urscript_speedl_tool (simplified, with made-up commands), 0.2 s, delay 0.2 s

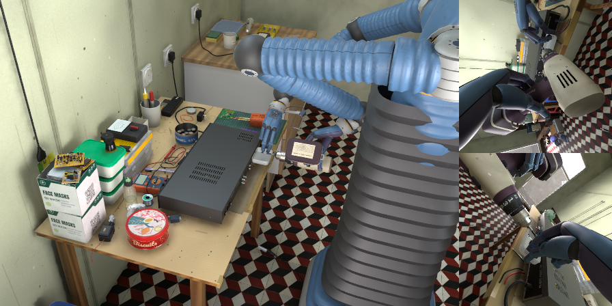R 172 1023 1447, -23 94 -25, -31 -32 -89, 1, tips 15 34 144, 24 50 142, 6 51 142, -9 36 57. L 321 955 1266, -29 81 -52, 94 12 -33, 35, tips 12 -17 146, 23 -71 142, 6 -62 142, -9 -69 138. Camera 1071, 2 59 81, 100 -3 0

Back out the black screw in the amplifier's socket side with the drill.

right: speedl(in_tool([0.016, -0.060, -0.032, 0.03, 0.00, 0.00]), a=5)
right: rq_move(255)
right: set_thumb([0.000, 0.000, 0.000])
right: set_index([0.000, 0.000, 0.000])
right: set_middle([0.000, 0.000, 0.000])
right: set_ring([0.000, 0.000, 0.000])
left: speedl(in_tool([0.001, -0.001, 0.000, 0.00, 0.00, 0.00]), a=5)
left: rq_move(211)
left: set_thumb([0.000, 0.000, 0.000])
left: set_index([0.000, 0.000, 0.000])
left: set_middle([0.000, 0.000, 0.000])
left: set_ring([0.000, 0.000, 0.000])
